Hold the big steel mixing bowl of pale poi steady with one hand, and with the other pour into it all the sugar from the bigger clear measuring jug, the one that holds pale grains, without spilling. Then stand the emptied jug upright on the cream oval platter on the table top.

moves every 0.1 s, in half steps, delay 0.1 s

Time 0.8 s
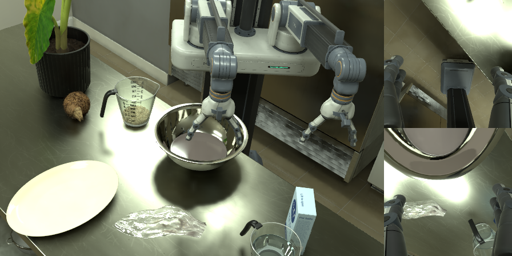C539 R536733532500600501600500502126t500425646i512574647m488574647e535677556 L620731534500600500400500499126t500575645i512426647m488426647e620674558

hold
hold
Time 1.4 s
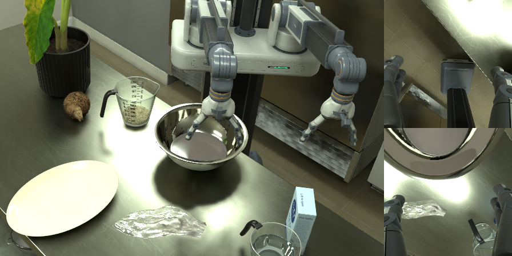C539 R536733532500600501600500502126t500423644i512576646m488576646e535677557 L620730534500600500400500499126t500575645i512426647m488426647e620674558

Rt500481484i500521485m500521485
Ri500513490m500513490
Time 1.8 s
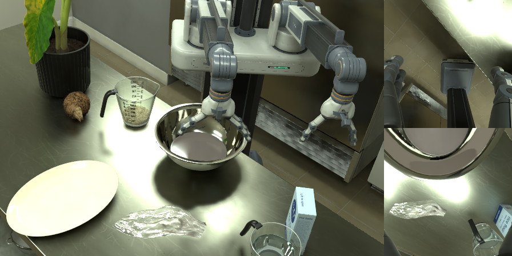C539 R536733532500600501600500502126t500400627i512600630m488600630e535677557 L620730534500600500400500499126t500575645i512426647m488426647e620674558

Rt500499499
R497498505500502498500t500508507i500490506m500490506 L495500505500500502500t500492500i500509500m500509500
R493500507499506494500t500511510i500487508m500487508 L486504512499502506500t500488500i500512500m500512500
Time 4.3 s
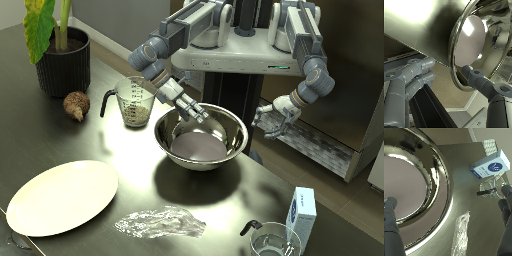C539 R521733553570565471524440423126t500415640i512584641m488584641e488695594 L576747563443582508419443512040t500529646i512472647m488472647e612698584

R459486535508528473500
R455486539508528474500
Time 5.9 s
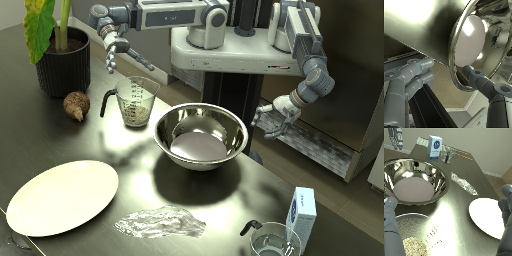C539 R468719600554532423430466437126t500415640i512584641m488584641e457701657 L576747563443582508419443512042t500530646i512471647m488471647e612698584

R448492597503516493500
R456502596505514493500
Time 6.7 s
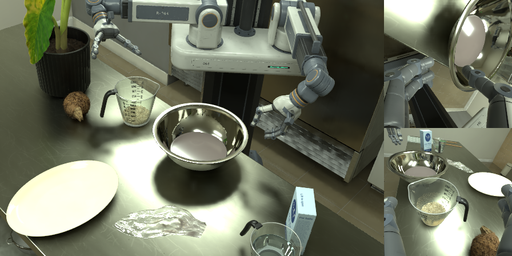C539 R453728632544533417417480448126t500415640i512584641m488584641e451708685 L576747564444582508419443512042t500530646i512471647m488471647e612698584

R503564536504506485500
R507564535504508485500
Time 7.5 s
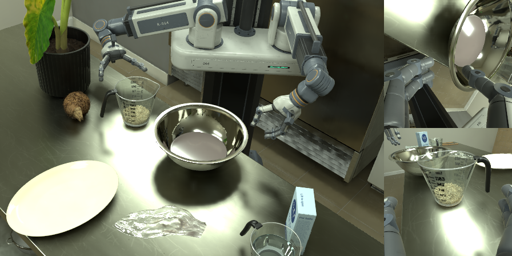C539 R457756643542522412410499457126t500415640i512584641m488584641e455734695 L576747564444582508419443512042t500530646i512471647m488471647e612698584

R518558483493502497500
R509546482496502503500
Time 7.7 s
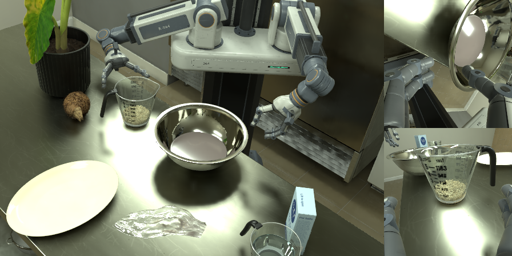C539 R459763642541517410409502459126t500415640i512584641m488584641e457741695 L576747564444582508419443512042t500530646i512471647m488471647e612698584

R502530488
hold
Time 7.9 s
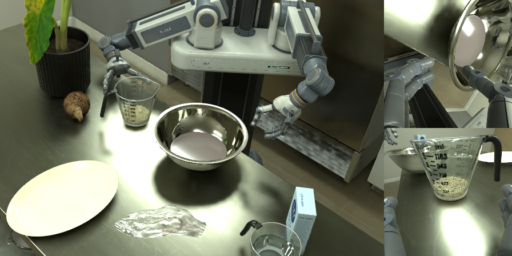C539 R460768640540515410409500459126t500415640i512584641m488584641e458746694 L576747563444582508419443512042t500530646i512471647m488471647e612698584

hold
hold
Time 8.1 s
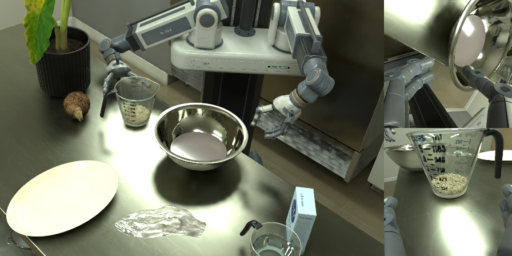C539 R460770639540516410409500460126t500415640i512584641m488584641e458748693 L576747564444582508419443512042t500530646i512471647m488471647e612698584

hold
hold
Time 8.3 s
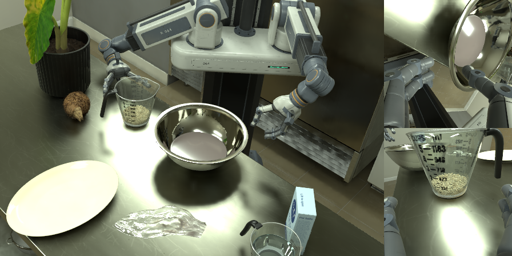C539 R460770639540516410409500460126t500415640i512584641m488584641e458748693 L576747564444582508419443512042t500530646i512471647m488471647e612698584

R502496502 L502496502
hold
hold
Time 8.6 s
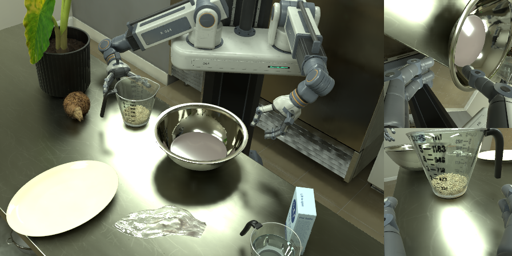C539 R460770639540516410409500459126t500415640i512584641m488584641e458747693 L576747564444582508419443512042t500530646i512471647m488471647e612698584

R500496500
hold
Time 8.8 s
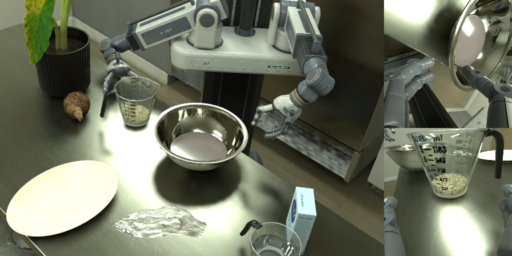C539 R460769639540516410409500460126t500415640i512584641m488584641e458747693 L576747564444582508419443512042t500530646i512471647m488471647e612698584

hold
R502498490500498500500 L492504503
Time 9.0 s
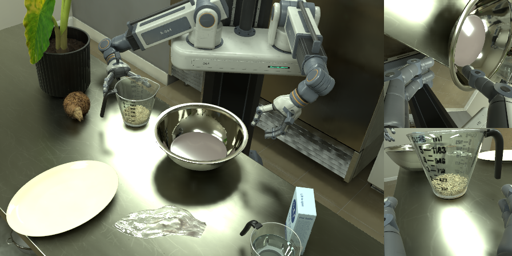C539 R460769639540516410409500459126t500415640i512584641m488584641e458747693 L576747564444582508419443512042t500530646i512471647m488471647e612698584

R505500477500494500500 L485510506
R510500460500488500500 L475520508
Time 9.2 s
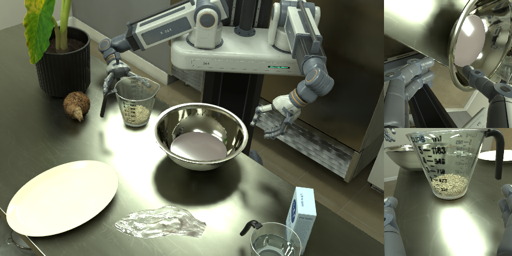C539 R461769638541516410409500459126t500415640i512584641m488584641e458747693 L575748564444582508419443512042t500530646i512471647m488471647e612698584

R516498447498486500500 L471530508
R528498433498488500500 L465544507
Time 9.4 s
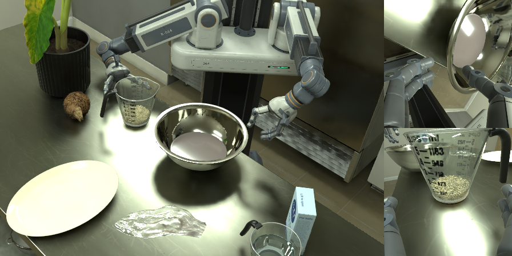C539 R462770633545516412411500454126t500415640i512584641m488584641e456747689 L572750565444582508419443512042t500530646i512471647m488471647e610700585

R536498430500494500500 L463550508t500495500i500504500m500504500
R537498436 L464546505i500505500m500505500
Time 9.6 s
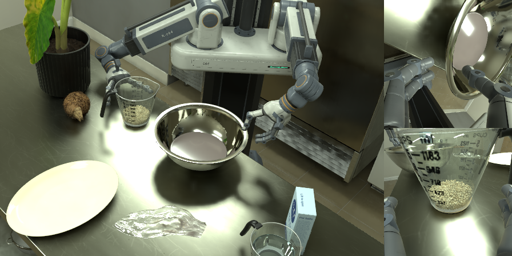C539 R465770626549516414413500451126t500415640i512584641m488584641e456748683 L568755565444582508419443512041t500530646i512471647m488471647e607703585

R532498447500500500500t500506503i500497502m500497502 L472538504t500495500i500505500m500505500
R524498460t500507504i500496503m500496503 L481530505t500495500i500505500m500505500
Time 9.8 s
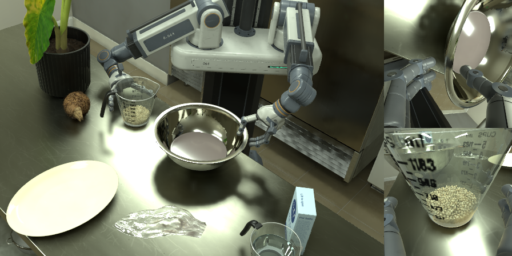C539 R468770619549516414413500450126t500415640i512583641m488583641e459747677 L565760566444582508419443512034t500526646i512475647m488475647e604708586

R518498473i500496503m500496503 L486520504t500495500i500505500m500505500
R510498488i500495503m500495503 L492510503t500495500i500505500m500505500
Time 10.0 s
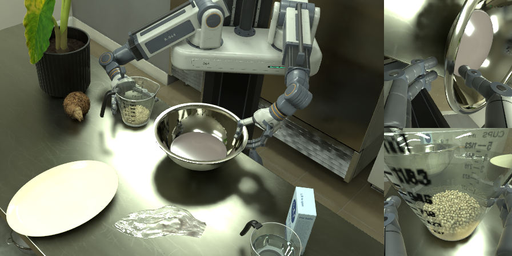C539 R471770615549516414413500450126t500420643i512581643m488581643e461747674 L563763566444582508419443512029t500523646i512477647m488477647e602710586

R504498497t500503502i500494503m500494503 Lt500495500i500505500m500505500
Ri500494503m500494503 Lt500495500i500505500m500505500
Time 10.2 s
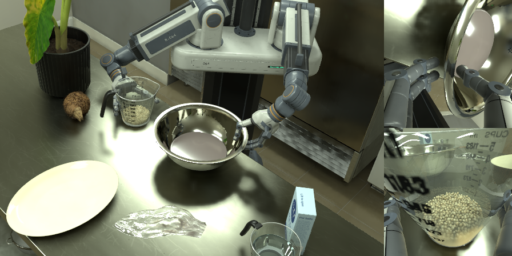C539 R472770614549516414413500450126t500421644i512579644m488579644e462747672 L562764566444582508419443512023t500520646i512480647m488480647e601712586

Rt500503502i500495502m500495502 Lt500495500i500505500m500505500
Rt500504501i500496501m500496501 Lt500495500i500505500m500505500
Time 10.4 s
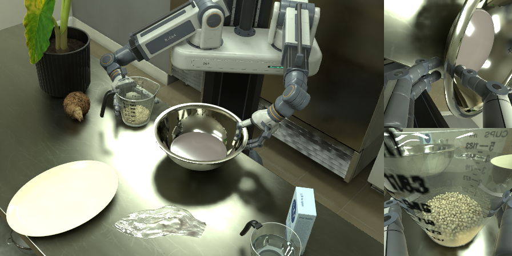C539 R471770614549516414413500450126t500423645i512575646m488575646e462747672 L562764566444582508419443512017t500517646i512483647m488483647e601712586

Rt500504500i500494500m500494500 Lt500495500i500505500m500505500
Rt500504500i500499500m500495500 Lt500495500i500505500m500505500
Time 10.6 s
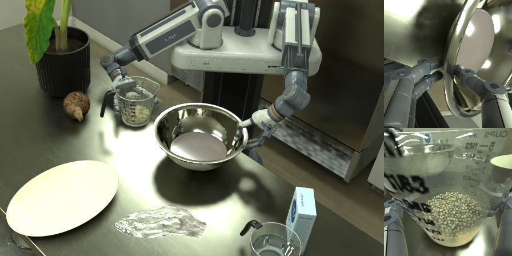C539 R471770614549516414413500450126t500426646i512573646m488572647e462747672 L562764566444582508419443512012t500514646i512486647m488486647e601712586

Rt500504500m500495500 Lt500495500i500505500m500505500
Rt500504500m500495500 Lt500495500i500505500m500505500
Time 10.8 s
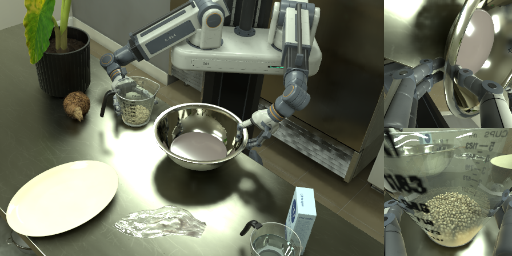C539 R471770614549516414413500450125t500428645i512572646m488568647e462747672 L562764566444582508419443512006t500512646i512489647m488489647e601712586

Rt500504500m500495500 Lt500500499i500505500m500505500
Rt500504500m500499500 Li500505500m500505500
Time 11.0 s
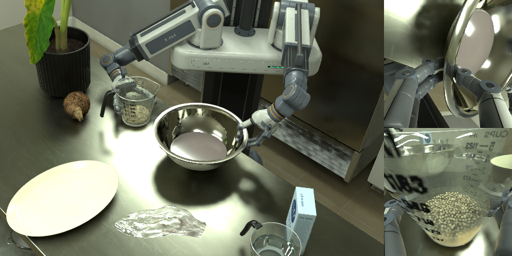C539 R471770614549516414413500450122t500431646i512573646m488566646e462747672 L562764566444582508419443512002t500510646i512491647m488491647e601712586

Rt500503500m500501500 Lt500492497i500504498m500504498
Rt500503500 Lt500482492i500510495m500510495
Lt500474486i500516491m500516491
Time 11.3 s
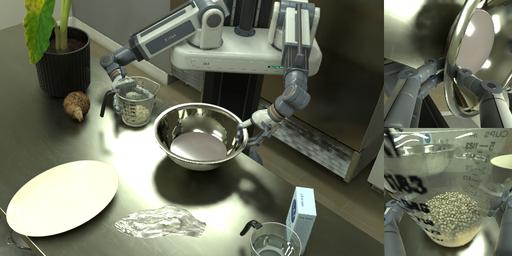C539 R471770614549516414413500450119t500434646i512573646m488566646e462747672 L562764566444582508419443512000t500511645i512494647m488494647e601712586

Rt500502500 Lt500474485i500517490m500517490
Rt500502500 Li500518490m500518490
Lm500517491
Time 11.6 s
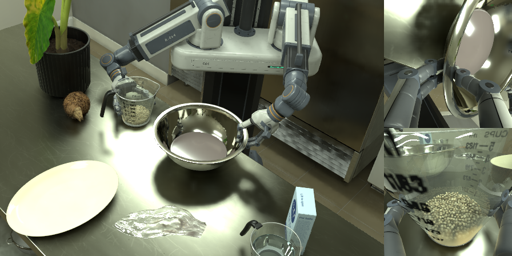C539 R471770614549516414413500450116t500437646i512573646m488567646e462747672 L562764566444582508419443513000t500508645i512495646m488495646e601712586

R502494498t500498500i500498501m500498501 Li500517491
R497484492t500505502i500492503m500492502
R491476479498502500500t500516503i500483505m500484503
